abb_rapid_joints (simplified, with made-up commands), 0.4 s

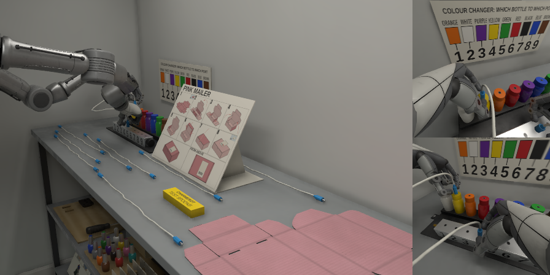R joints 77 20 -86 62 -124 31 -90, 720 144 908, -2 54 -84, 100 0 -3, 11, tips 17 31 122, 18 70 124, 7 48 74, -11 45 67. L joints 46 13 16 70 32 -79 9, 811 261 966, 0 -53 -85, -100 0 0, 11, tips 16 -31 122, 18 -70 123, 7 -48 75, -11 -43 68. Torso joints 790. Base. Camera 27 -1536 1361, 53 80 -28, 83 -55 -1
T_ROB_R: MoveAbsJ [77.2,20.3,-86.3,62.0,-124.3,30.9,-90.3], v10, fine, tool0;
T_ROB_R: g_MoveTo 11.2;
T_ROB_R: Set_thumb [16.5,31.4,122.1];
T_ROB_R: Set_index [17.9,69.9,123.8];
T_ROB_R: Set_middle [7.0,47.8,74.1];
T_ROB_R: Set_ring [-10.7,45.1,67.1];
T_ROB_L: MoveAbsJ [45.9,12.5,15.7,69.9,32.5,-78.7,8.7], v10, fine, tool0;
T_ROB_L: g_MoveTo 11.3;
T_ROB_L: Set_thumb [16.5,-31.3,122.2];
T_ROB_L: Set_index [18.0,-70.0,123.2];
T_ROB_L: Set_middle [7.1,-47.6,75.2];
T_ROB_L: Set_ring [-10.7,-43.1,68.1];
Set_torso [790.3];
Set_base [0.0,0.0,0.0];

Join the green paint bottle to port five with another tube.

T_ROB_R: MoveAbsJ [82.2,30.4,-85.3,73.2,-119.0,35.3,-91.5], v300, fine, tool0;
T_ROB_R: Set_thumb [16.5,30.8,121.9];
T_ROB_R: Set_index [17.8,69.8,123.8];
T_ROB_R: Set_middle [7.0,47.0,80.1];
T_ROB_R: Set_ring [-10.7,43.6,71.1];
T_ROB_L: MoveAbsJ [47.3,14.7,16.4,72.4,33.3,-82.4,9.6], v150, fine, tool0;
T_ROB_L: g_MoveTo 11.2;
T_ROB_L: Set_thumb [16.5,-30.6,122.2];
T_ROB_L: Set_middle [7.1,-47.5,79.2];
T_ROB_L: Set_ring [-10.7,-43.2,70.6];
